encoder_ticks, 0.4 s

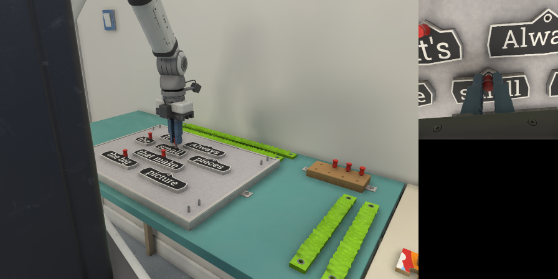R joints 56 38 104 0 38 21, 361 -440 854, 0 -1 -100, -97 -24 0, 12. Torso joints 482. Base. Camera -386 -16 1183, 75 -55 -36, -59 -81 0
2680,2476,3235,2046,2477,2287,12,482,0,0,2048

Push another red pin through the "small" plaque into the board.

2680,2501,3233,2046,2456,2287,0,481,0,0,2048
